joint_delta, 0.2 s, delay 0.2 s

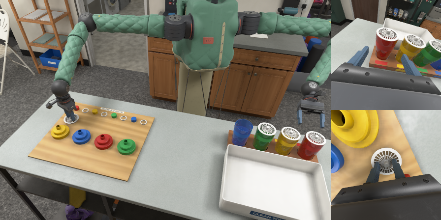R joints 84 110 -102 96 -90 71 -147, 382 -912 33, 0 0 -100, -73 -68 0, 35. L joints 96 72 -117 123 -4 -26 -87, 766 317 153, 85 -39 -34, -42 -91 0, 92. Torso joints 743. Base. Camera 1441 -554 987, -73 14 -67, 18 98 1

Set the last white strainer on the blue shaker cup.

R500500501499501501499475 B500500500
